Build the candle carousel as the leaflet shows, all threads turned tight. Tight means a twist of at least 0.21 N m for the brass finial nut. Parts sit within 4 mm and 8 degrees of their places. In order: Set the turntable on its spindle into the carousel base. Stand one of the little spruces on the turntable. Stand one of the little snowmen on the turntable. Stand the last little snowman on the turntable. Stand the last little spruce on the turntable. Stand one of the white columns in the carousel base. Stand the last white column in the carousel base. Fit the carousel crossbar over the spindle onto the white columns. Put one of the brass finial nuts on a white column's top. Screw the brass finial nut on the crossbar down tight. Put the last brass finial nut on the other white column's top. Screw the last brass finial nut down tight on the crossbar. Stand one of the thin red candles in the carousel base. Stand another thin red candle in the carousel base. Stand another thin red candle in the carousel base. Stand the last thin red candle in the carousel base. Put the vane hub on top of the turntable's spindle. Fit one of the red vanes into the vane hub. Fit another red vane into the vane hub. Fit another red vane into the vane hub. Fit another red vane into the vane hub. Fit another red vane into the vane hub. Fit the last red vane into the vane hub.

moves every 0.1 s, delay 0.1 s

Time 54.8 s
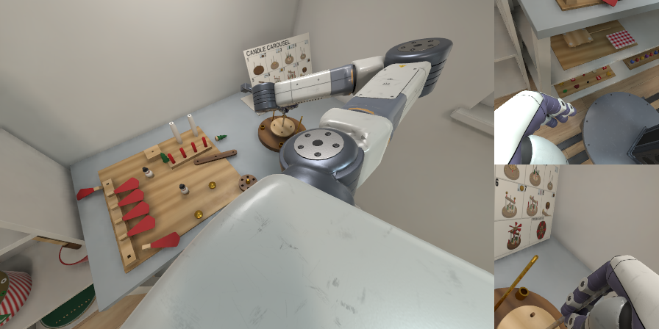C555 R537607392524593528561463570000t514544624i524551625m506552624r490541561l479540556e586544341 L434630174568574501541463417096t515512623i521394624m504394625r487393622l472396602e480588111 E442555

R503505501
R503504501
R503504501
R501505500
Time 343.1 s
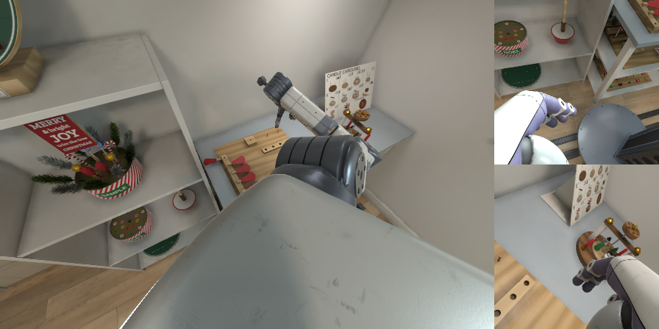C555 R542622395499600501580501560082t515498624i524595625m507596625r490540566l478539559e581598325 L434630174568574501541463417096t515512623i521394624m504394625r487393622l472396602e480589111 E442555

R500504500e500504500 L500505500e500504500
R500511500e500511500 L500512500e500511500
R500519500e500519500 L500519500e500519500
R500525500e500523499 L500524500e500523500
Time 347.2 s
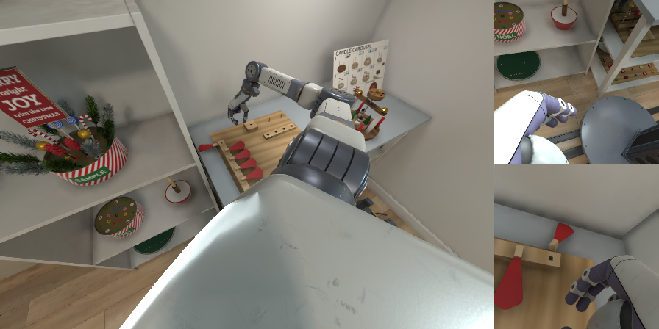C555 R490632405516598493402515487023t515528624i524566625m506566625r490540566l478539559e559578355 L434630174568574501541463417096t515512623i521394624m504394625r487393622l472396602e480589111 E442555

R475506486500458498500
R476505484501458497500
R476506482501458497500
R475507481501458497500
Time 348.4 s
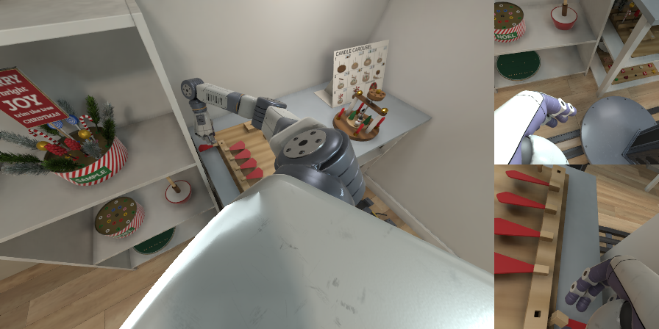C555 R459641387512596524509523403023t515528624i524566625m506566625r490540566l478539559e516586359 L434630174568573501541463417096t515512623i521394624m504394625r487393622l472396602e480589111 E442555

hold
hold
R500510500498501501500
R500520500496502503500
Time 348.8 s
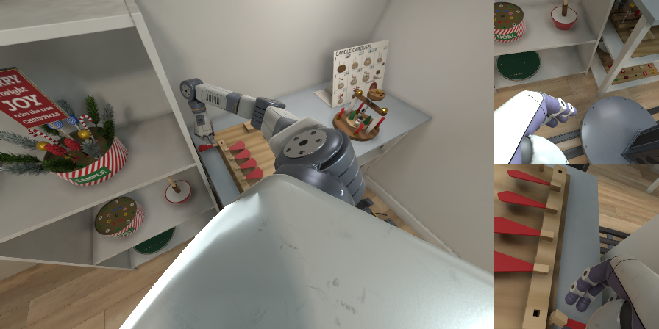C555 R459641387512596524509523403023t515528624i524566625m506566625r490540566l478539559e516586359 L434630174568574501541463417096t515512623i521394624m504394625r487393622l472396602e480589111 E442555

R500526500496501503500
R500525500497501502500
R500522499
R500517500
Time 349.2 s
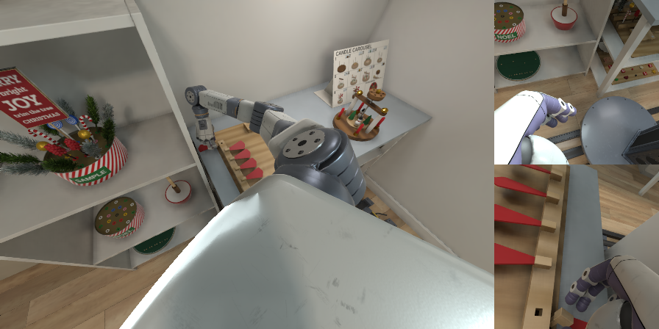C555 R459650387509598519507519402023t515528624i524566625m506566625r490540566l478539559e514589357 L434630174568574501541463417096t515512623i521394624m504394625r487393622l472396602e480589111 E442555

R500509500
hold
hold
Rt500504500i500496500m500496500
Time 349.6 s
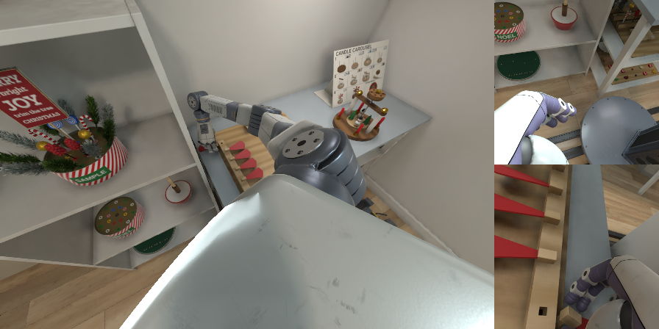C555 R459655387509598519506518402023t515528624i524566625m506566625r490540566l478539559e513591356 L434630174568574501541463417096t515512623i521394624m504394625r487393622l472396602e480589111 E442555

hold
Ri500496500m500496500
Rt500503500i500495500m500496500
Rt500503500m500496500
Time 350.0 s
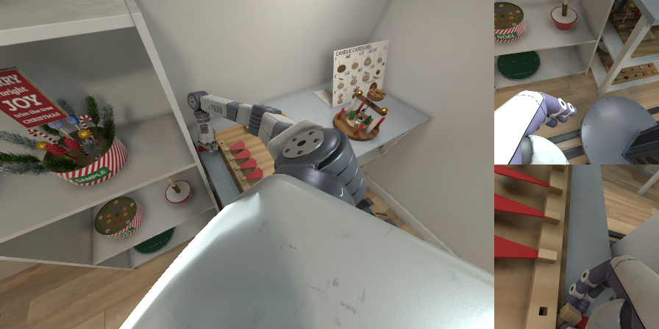C555 R459655387509598519506518402016t515531624i524562625m506563625r490540566l478539559e513591356 L434630174568574501541463417096t515512623i521394624m504394625r487393622l472396602e480589111 E442555

Ri500495500m500496500
Rt500503500i500495500m500496500
Rt500499500i500495500m500496500
Rt501500500i499499500m500501500
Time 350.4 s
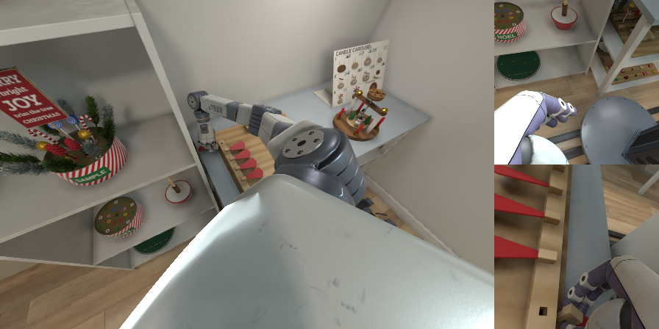C555 R459655387509598519506518402010t515533624i524558626m506559625r490540566l478539559e513591356 L434630174568574501541463417096t515512623i521394624m504394625r487393622l472396602e480589111 E442555

Rt501506498i499498499m500499499r500500499
Rt501512497i499497498m500497498r500500497l501500498
Ri499496498
Ri499495498r500500497l501501497
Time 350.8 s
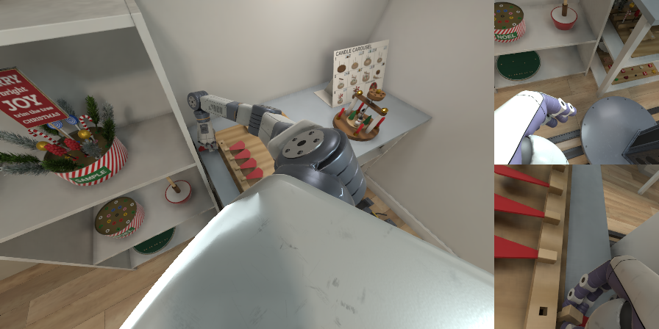C555 R459655387509598519506518402008t515534624i524557625m506558625r490540564l479539558e513591356 L434630174568574501541463417096t515512623i521394624m504394625r487393622l472396602e480589111 E442555

Rm499496498r500500497
Rl501500497
Rr500500497l500500498
hold
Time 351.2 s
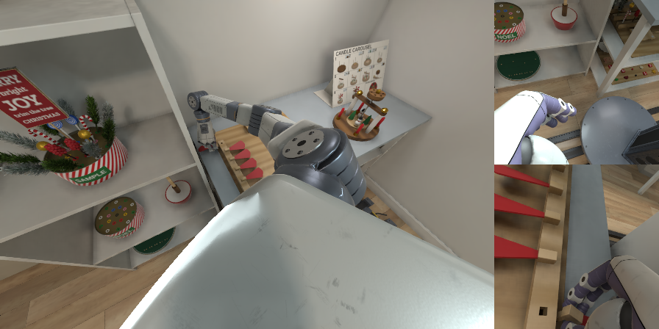C555 R459655387509598519506518402008t515534624i524557625m506558625r490540561l479540556e513591356 L434630174568574501541463417096t515512623i521394624m504394625r487393622l472396602e480589111 E442555

Rt501507498i499496499m500497499r500501497l500500498
R500496500t501506498l500501498
R500489500
R500481500r499501499
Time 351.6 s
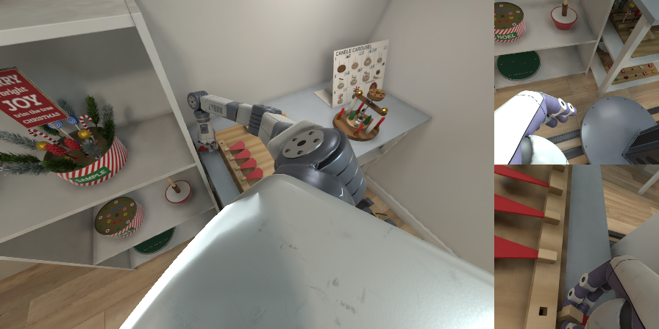C555 R459654387509598519506518402008t515534624i524557625m506558625r490541558l479540553e513591356 L434630174568574501541463417096t515512623i521394624m504394625r487393622l472396602e480589111 E442555

R500475500i500497499r499502499l500501499
R500475500
R500480500
R500488500
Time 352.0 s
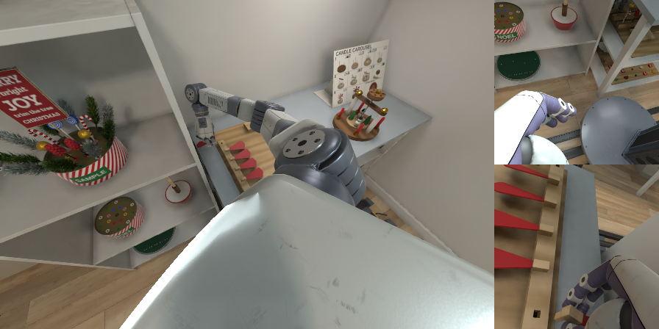C555 R459645387509598519506519402008t515534624i524556625m506558625r490542557l478541552e515588358 L434630174568574501541463417096t515512623i521394624m504394625r487393622l472396602e480589111 E442555

R500494500
hold
hold
hold
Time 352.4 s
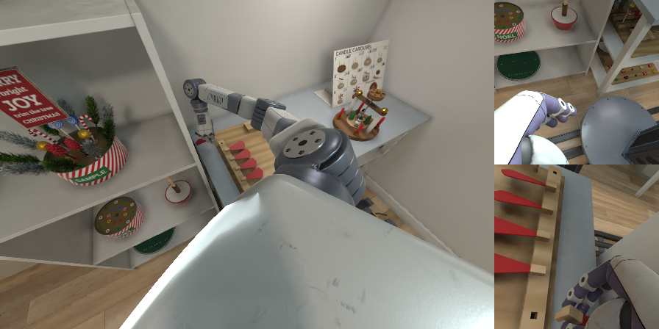C555 R459642387509598519506518402008t515534624i524556625m506558625r490543557l478541552e516587359 L434630174568574501541463417096t515512623i521394624m504394625r487393622l472396602e480589111 E442555

R500501500
L500498500
Re499495500 L500494500e500495500
Re499492499 L500491500e500491500
Re498490499 L500489500e500488500
R500501500e498491498 L500488500e500486500
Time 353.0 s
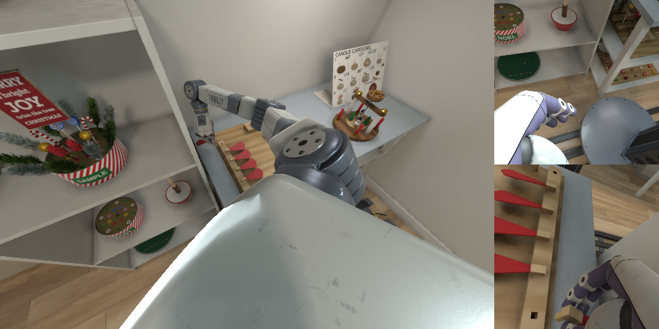C555 R459644387509598519506518402008t515534624i524556625m506558625r490543557l478541552e516587358 L434629174568574501541463417096t515512623i521394624m504394625r487393622l472396602e480589111 E442555

Rt500506499e497489497 L500485500e500484500
Re496488496 L500483500e500482500
R500501500e496487496 L500481500e500481500
Re495486496 L500480500e500480500
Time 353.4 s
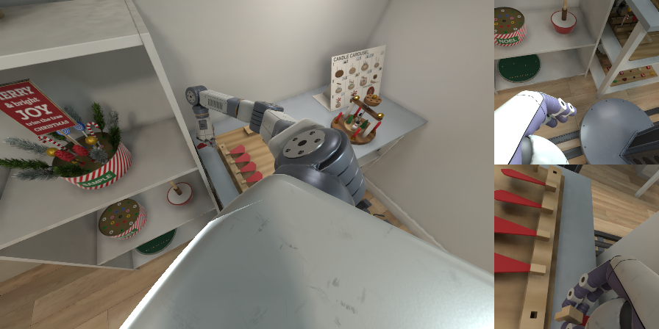C555 R459651387509598519506518402008t514534624i524556625m506558625r490543557l478541552e514589357 L434630174568574501541463417096t515512623i521394624m504394625r487393622l472396602e480588111 E442555

Re495485496 L500478500e500479500
Re494485495 L500477500e500479500
Re494485495 L500477500e500478500
Re493485495 L500478500e500478500
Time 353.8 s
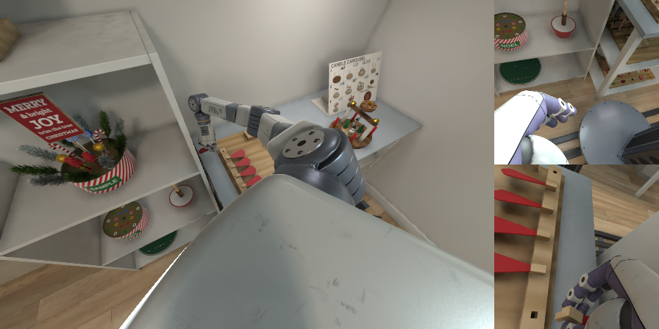C555 R459659387509598519506518402008t514534624i524556625m506558625r490543557l478541552e512592356 L434629174568574501541463417096t515512623i521394624m504394625r487393622l472396602e480588111 E442555

Re492485495 L500478500e500478500
Re491485495 L500479500e500479500
Re491485494 L500479500e500479500
Re490484494 L500481500e500480500
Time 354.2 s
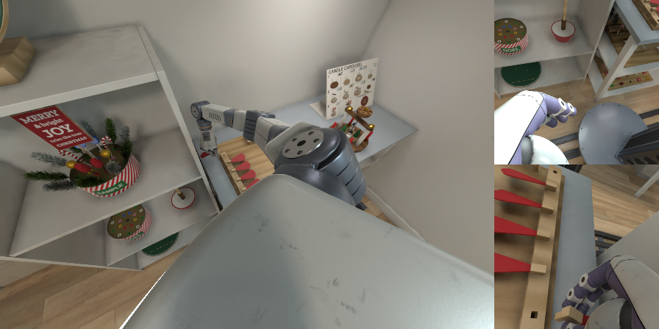C555 R459668387509598519506518402008t514534624i524556625m506558625r490543557l478541552e508594354 L434628174568574501541463417096t515512623i521394624m504394625r487393622l472396602e480588111 E442555

Re489484494 L500483500e501481501
R500499500e488485494 L500485500e501482501
Re490487495 L500487500e501485500
Re492491496 L500490500e500489500
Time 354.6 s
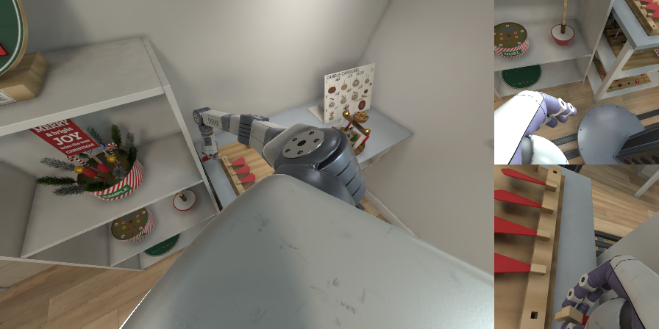C555 R459676387509598519506518402008t514534624i524556625m506558625r490543557l478541552e503596351 L434629174568574501541463417096t515512623i521394624m504394625r487393622l472396602e480589111 E442555

L500493500e500493500
L500495500e500496500
Rt500507498m500498500
hold
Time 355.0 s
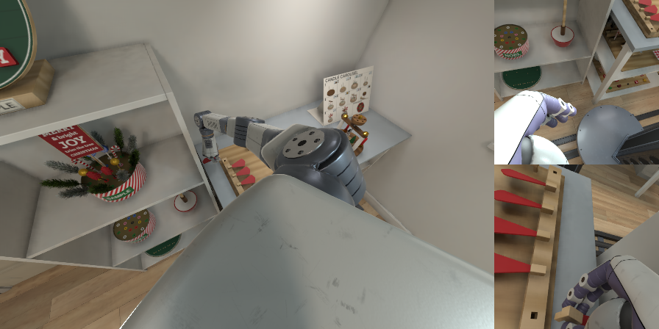C555 R459679387509598519506518402008t514534624i524556625m506558625r490543557l478541552e501597350 L434630174568574501541463417096t515512623i521394624m504394625r487393622l472396602e480589111 E442555

hold
R500499500
R498499499 B500499500
R495500497500499500500 B499497499
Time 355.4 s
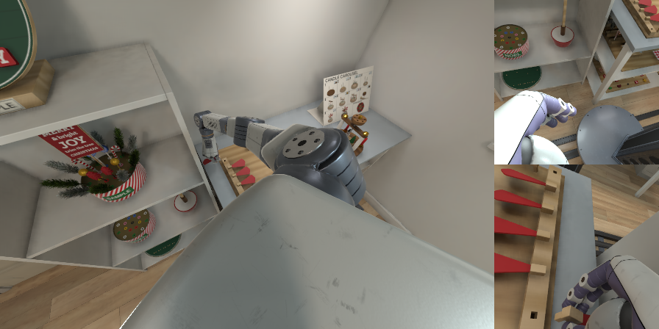C555 R459679387509598519506518402008t514534624i524556625m506558626r490543557l478541552e501597350 L434630174568574501541463417096t515512623i521394624m504394625r487393622l472396602e480589111 E442555

R491500496t501506498m500496498 B497494498
R489500495 B495492497
R487500494 B494490496
R484500492500499500500 B493488496
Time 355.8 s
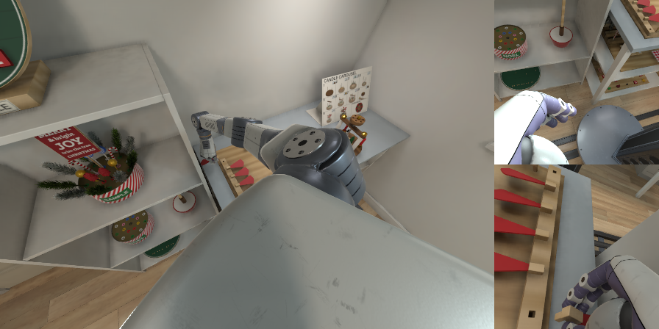C555 R455679385509598519507518402008t514534624i524556625m506558625r490543557l478541552e498596349 L434630174568573501541463417096t515512623i521394624m504394625r487393622l472396602e480589112 E442555

R481499491 B493487495
R481500490500499500500 B493487495
R482500491 B493488495
R482500491500499500500 B493489496
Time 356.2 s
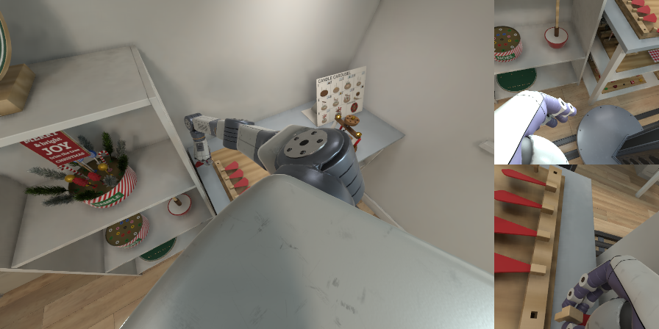C555 R448679381509598519508518402008t514534624i524556625m506558625r490543557l478541552e491596346 L434629174568574501541463417096t515512623i521394624m504394625r487393622l472396602e480589111 E442555

R485499492 B494490496
R488499493500499500500 B496491497
R491500496 B497494498
R494501498 B498497499
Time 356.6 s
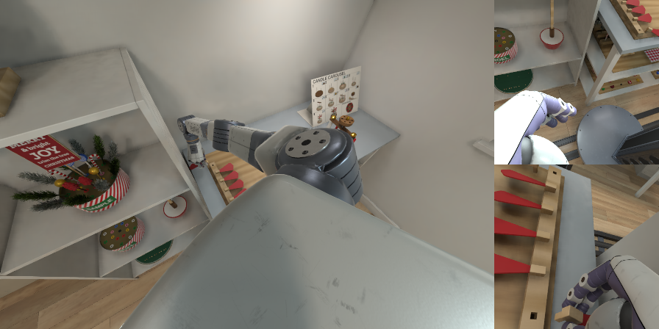C555 R442679378508598519509518402008t514534624i524556625m506558625r490543557l478541552e484594343 L434630174568574501541463417096t515512623i521394624m504394625r487393622l472396602e479589112 E442555

hold
hold
Rt502506499i499497499
hold
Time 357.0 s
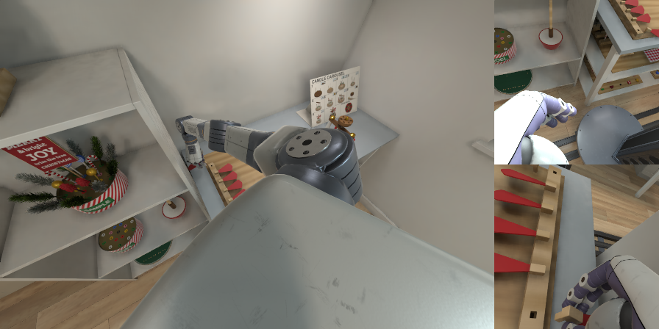C555 R441679378508598519510518402008t514534624i524556625m506558625r490543557l478541552e482593342 L434629174568574501541463417096t515512623i521394624m504394625r487393622l472396602e480589111 E442555

hold
R508493501499503501500
R516485502498506501500
R530475505497513502500
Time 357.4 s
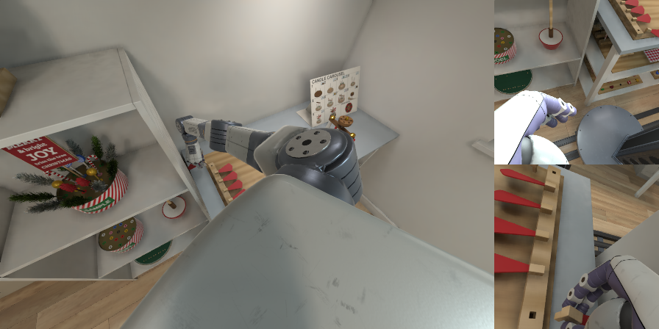C555 R441678377508598519508518402008t515534624i524556625m506558625r490543557l478541552e486595344 L434630174568573501541463417096t515512623i521394624m504394625r487393622l472396602e480589111 E442555

R537468506496519504500
R544462508495526506500t501508498i499496499
R547459508494531508500t501509497
R548460508494535510500i499495498m500496498r500500499l500500499
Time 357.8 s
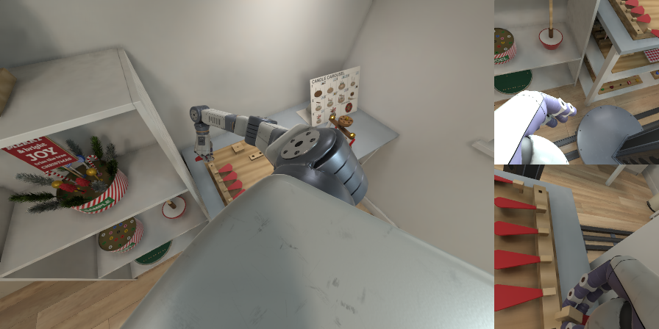C555 R457664380506599511477512403008t515534624i524556626m506558625r490543557l478541552e524597353 L434629174568574501541463417096t515512623i521394624m504394625r487393622l472396602e480589111 E442555

R547462507495536511500t501509497e589478501
R539469506497531509500e575469499
R532475505498525507500e560465498
R527481503498521507500
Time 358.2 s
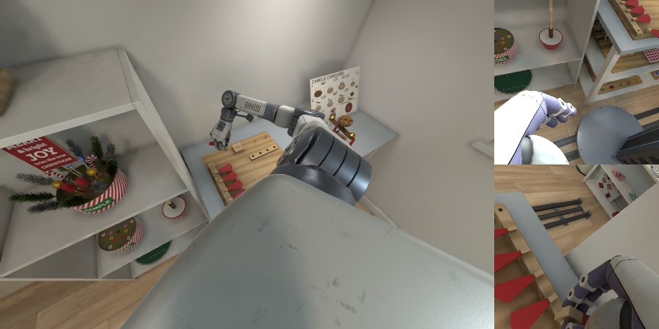C555 R473651382497600505439502421007t515534624i524556625m506557625r490542556l478541551e549590354 L434629174568574501541463417096t515512623i521394624m504394625r487393622l472396602e479589111 E442555

R525483503499519506500i499496499
R522486503500515505500t501507498i499497499m500497499
R519489502500512504500t501506498e526476492
R518490502500511504500r500500501l501500501e524493486
